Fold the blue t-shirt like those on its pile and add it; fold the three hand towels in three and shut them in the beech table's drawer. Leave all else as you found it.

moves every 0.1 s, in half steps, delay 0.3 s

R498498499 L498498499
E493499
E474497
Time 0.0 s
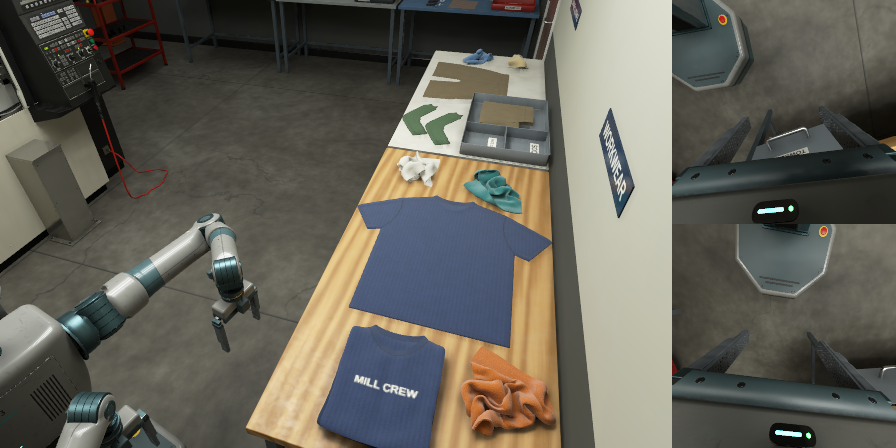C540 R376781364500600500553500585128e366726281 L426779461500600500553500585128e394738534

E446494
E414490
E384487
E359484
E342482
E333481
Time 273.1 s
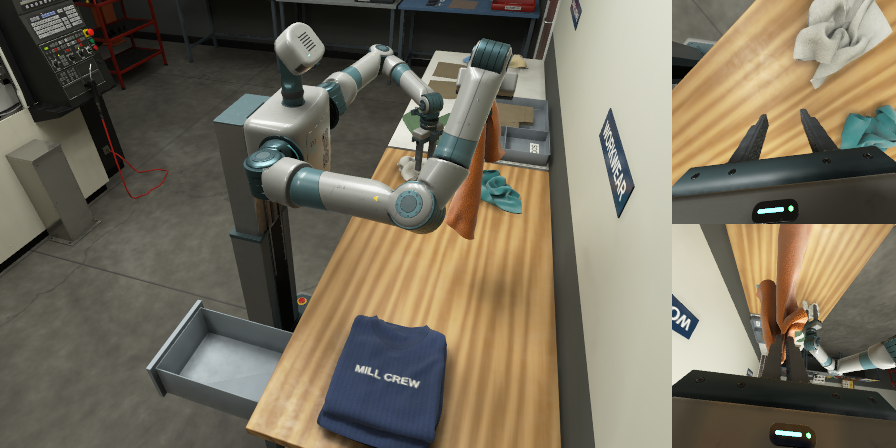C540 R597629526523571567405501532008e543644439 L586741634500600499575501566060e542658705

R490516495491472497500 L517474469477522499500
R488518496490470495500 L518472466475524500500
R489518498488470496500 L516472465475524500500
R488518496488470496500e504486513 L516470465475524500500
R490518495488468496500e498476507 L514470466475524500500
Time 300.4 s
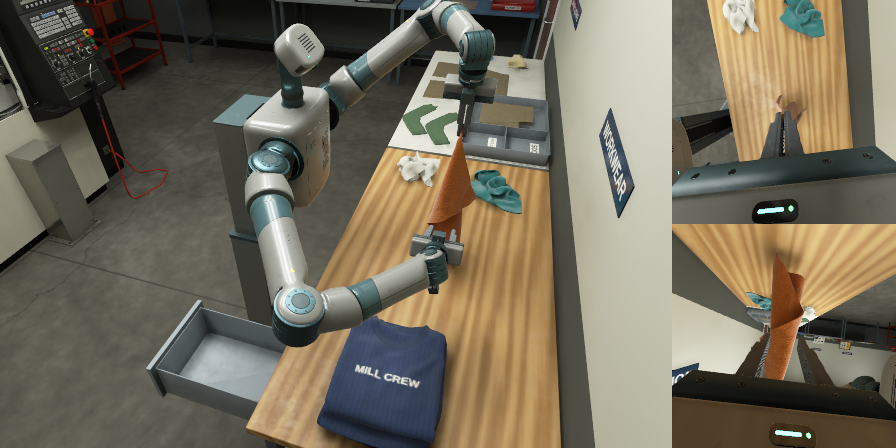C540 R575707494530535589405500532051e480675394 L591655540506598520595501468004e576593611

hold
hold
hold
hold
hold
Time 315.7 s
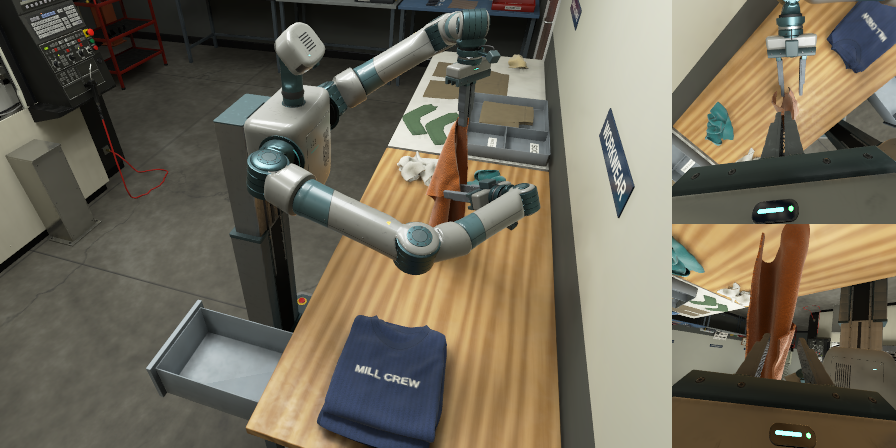C540 R590702535454543577414500449051e545677444 L592650544506599492419500441003e586610630

R497500503500500500497
hold
R496498499500500500504
hold
hold
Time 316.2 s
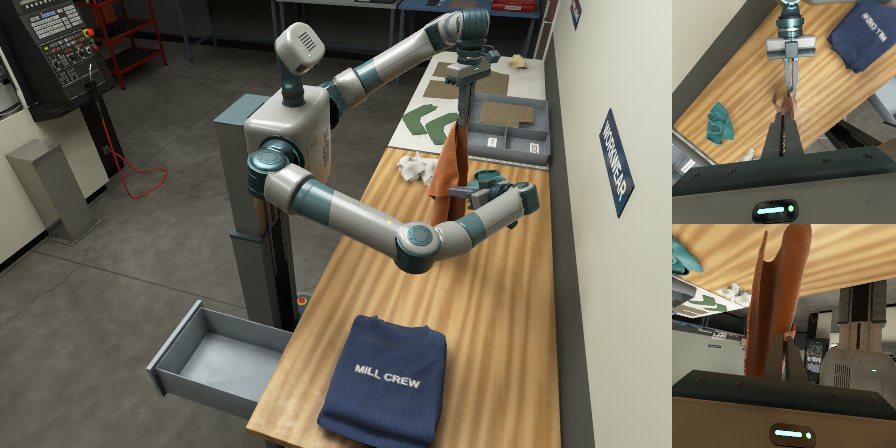C540 R590702536453544577415500448006e546677444 L592650544506599492419500441003e586610630

hold
R498498501500500500495
R498498501500500500495
hold
hold
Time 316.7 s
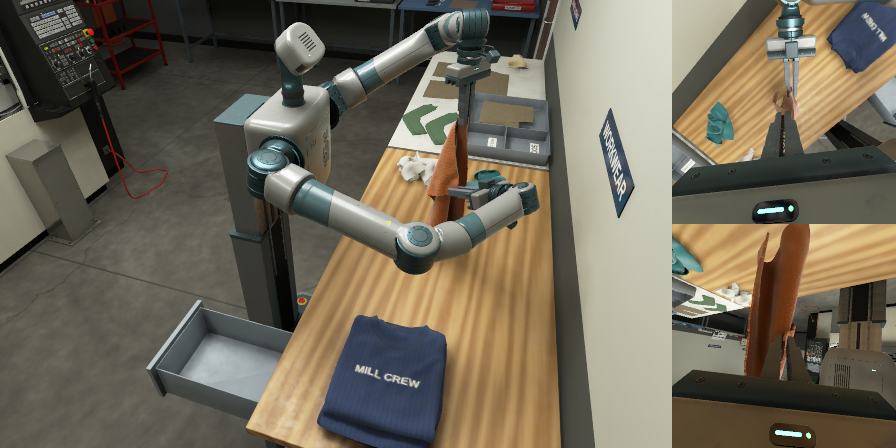C540 R590702536453544577415500448010e546677444 L592650544506599492419500441003e586610630

hold
hold
hold
hold
hold
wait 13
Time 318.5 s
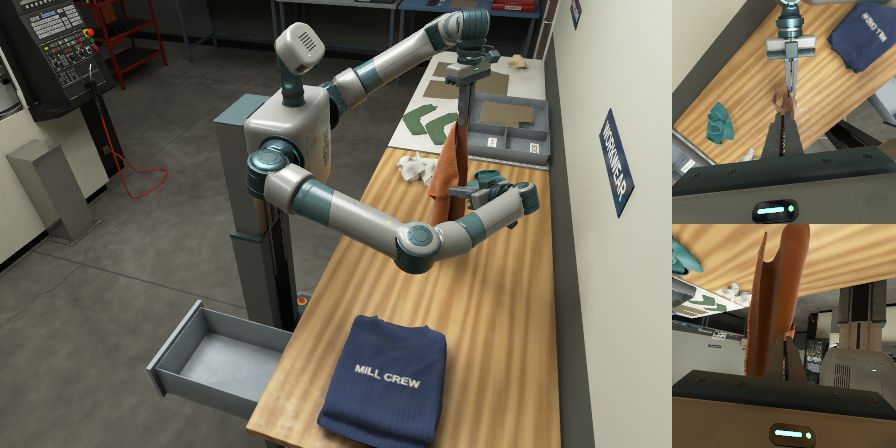C540 R590702536453544577415500448004e546677444 L592650544506599492419500441003e586610630

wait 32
R495496497497502499500 L496498499500496500500
R494494494 L496498499500494500500
R491488486495506497500 L496500499501486502500
R489482480491508497500 L497502499501480502500
R489476472486512496500 L498502501501472502500e495492497
R486470465484514495500 L498504501500466500500
R485468461483516493500e473452450 L496504501500462500500
R482466460483516493500 L496504501501458502500
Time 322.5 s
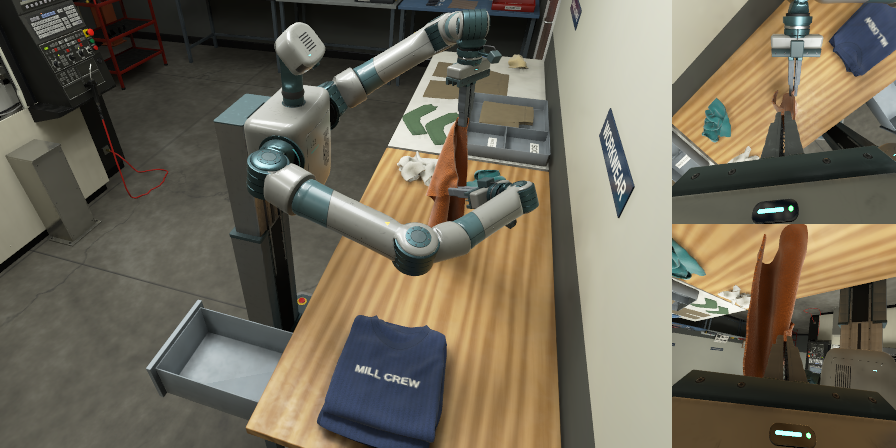C540 R589701534456546577413500450004e544675441 L592650544506600492423499436003e586610630

R485466461481516494500 L496504501501458502500
R485468461481518494500 L498504501501456502500
R487468462481518494500 L498504501501458502500
R485468461481518494500 L498506501501458502500e496488493
R485466463481516494500 L498506501501458502500
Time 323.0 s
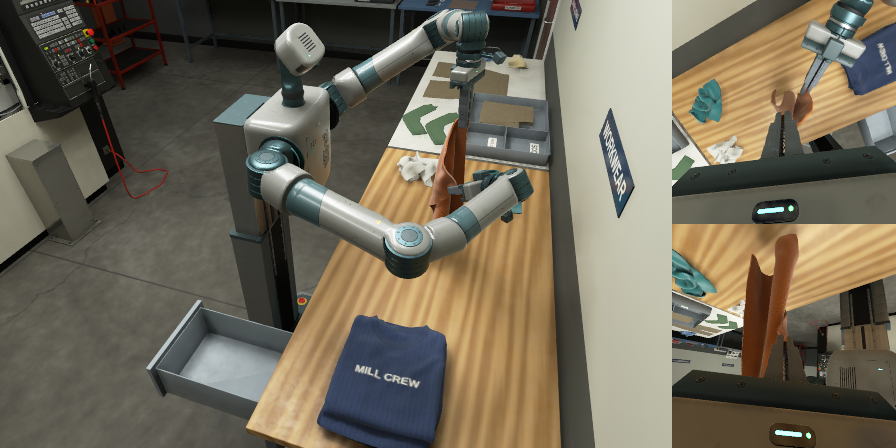C540 R586694526466558574408498460004e538666430 L592651544507600494443499418003e584608630

R485468463481516494500 L498504501501456502500
R486468465481516494500 L496504501501456502500
R486468465481518494500 L499504503501458502500
R487468467479518494500e470444479 L499506503501458502500
R487468467479518494500 L499504503501458502500
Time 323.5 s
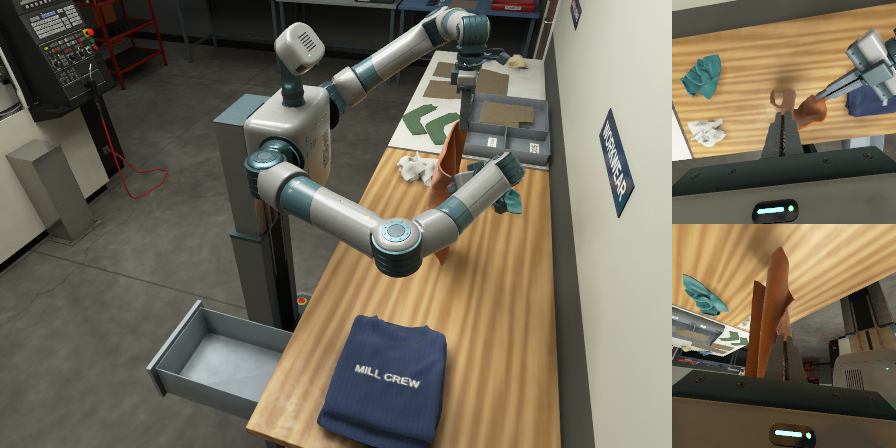C540 R584687518480570568404498474004e529653421 L593653544506600497475499403003e583605629

R489470468479516494500 L496504501501458502500e493488492
R487470468479516494500 L497504503501458502500
R488470470480516496500 L496504501501458502500
R487470468478516499500 L496506501500458500500
R488470470479516501500 L496506501500458500500
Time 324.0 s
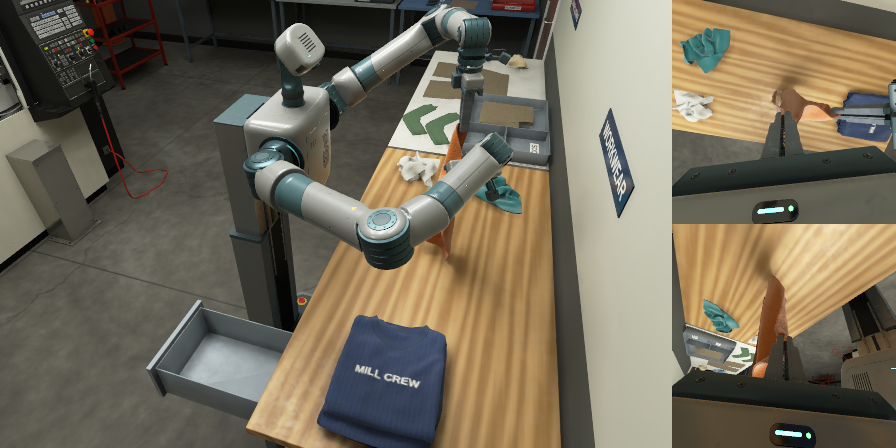C540 R582682511490579560401499486004e524644417 L593654544505600499502499400003e582604628

R486470471478516503500 L499506503498458501500
R486470471478516503500 L499504503499456503500e495492497
R486472471478516503500 L499504503499456503500
R487472473478516503500 L497504503499456503500
R487472473480516503500 L497506503498458501500
